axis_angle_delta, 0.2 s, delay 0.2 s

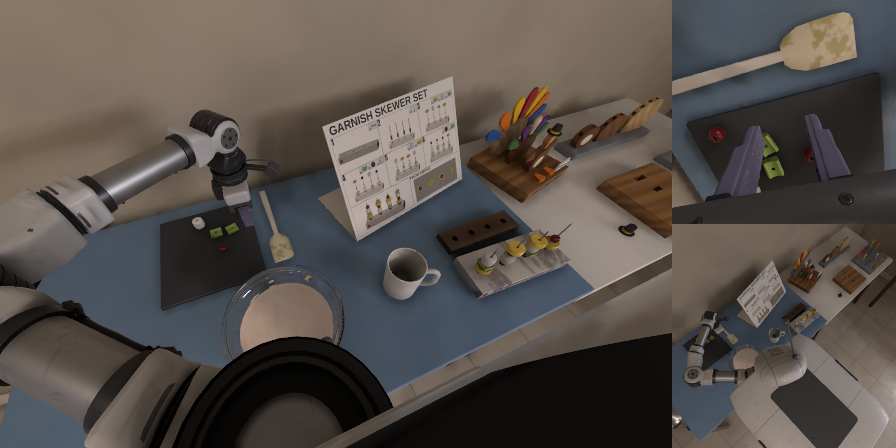R 715 11 98, -1 1 -100, -100 4 1, 38. Base. Head -22 52. Camera 240 -28 606, 57 -23 -79, -38 -93 0

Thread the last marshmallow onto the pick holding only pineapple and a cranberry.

position: 6.3 9.4 -1.4; rotation: 0.62 -0.78 0.09 0.3
base: 0.0 0.0 0.0
